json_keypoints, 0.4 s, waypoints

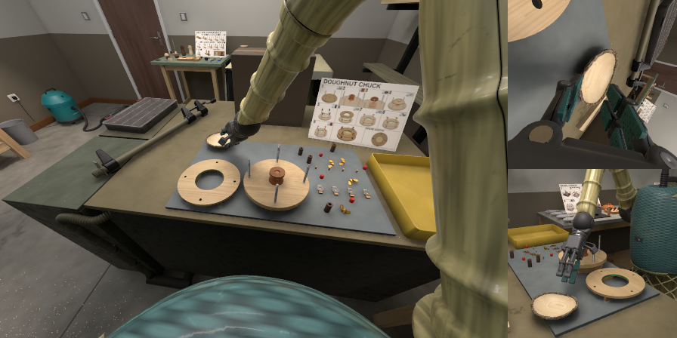R 750 207 101, 58 48 -66, 51 42 75, 42. Camera 132 11 516, 72 10 -69, 13 -99 0
{"arm": {"points": [680.3, 149.3, 180.3, 734.0, 193.7, 77.8, 765.6, 219.4, 124.1]}}

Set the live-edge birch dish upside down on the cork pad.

{"arm": {"points": [685.1, 155.2, 151.1, 744.4, 204.1, 56.8, 764.8, 220.7, 86.6]}}
